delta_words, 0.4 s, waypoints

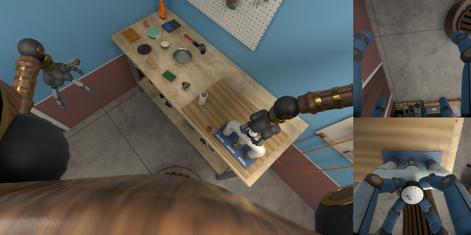R 383 810 259, 0 100 0, -8 0 -100, 46, tips 0 -32 179, 33 0 180, -1 34 179, -34 0 179. L -564 786 498, 0 100 0, 98 0 -20, 195, tips 0 110 179, 110 0 179, 0 -110 179, -110 0 179. Base. Camera 1093, 0 92 39, 100 0 0

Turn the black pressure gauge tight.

R left 1 cw 28 close 17t500509496i486500494m500487494r512500495 L down 1 away 1 tipaway 0 B500500500
